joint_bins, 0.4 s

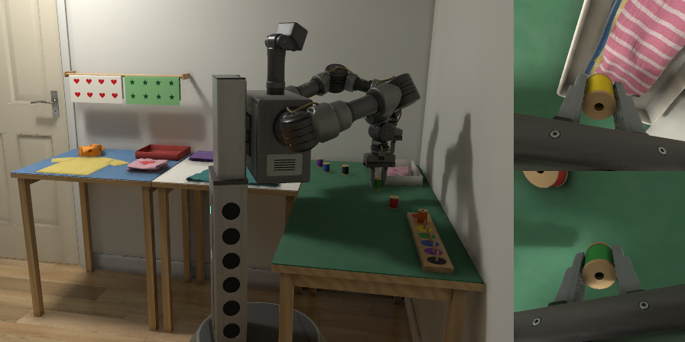R joints 108 -10 -113 91 -63 17 106, 469 51 822, 1 0 -100, -100 9 0, 31. L joints 112 27 -124 75 -72 24 36, 621 310 873, 0 0 -100, 98 -18 0, 31. Torso joints 604. Base. Camera -301 -1629 1332, 17 95 -25, 99 -17 1

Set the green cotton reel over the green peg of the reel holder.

142 160 131 164 126 129 136 50 128 128 128 128 128 128 128 52 128 128 128 128
